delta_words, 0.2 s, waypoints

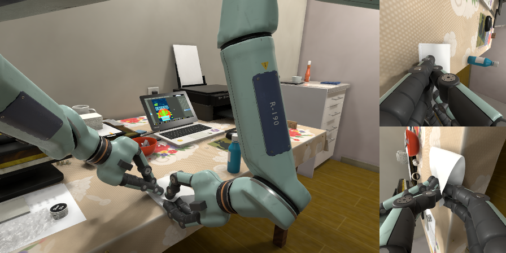R -39 336 493, -63 46 63, 30 89 -35, 0, tips 0 -11 176, 15 6 176, -15 8 177. L -90 314 559, 56 64 53, 47 -77 44, 0, tips 0 -23 176, 15 -26 191, -15 -25 191. Camera 362, 0 29 96, 100 -1 0

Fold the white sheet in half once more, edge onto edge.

R up 3 tipaway 1 tipleft 2t500500500i500502501m500501500 L left 1 down 4 tipaway 0t500480487i500517497m500519496
